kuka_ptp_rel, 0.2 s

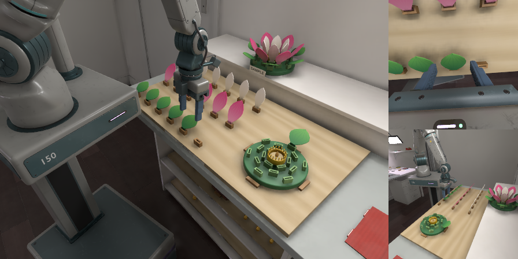R joints -39 38 21 126 -35 25 12, 273 324 84, -1 -5 -100, 97 -22 0, 65. Torso joints 572. Base. Camera 689 -186 549, -48 61 -63, 79 61 -2

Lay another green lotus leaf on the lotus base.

PTP_REL {A1 -1.30, A2 1.59, A3 -1.67, A4 -0.09, A5 -1.18, A6 -1.75, A7 1.07}
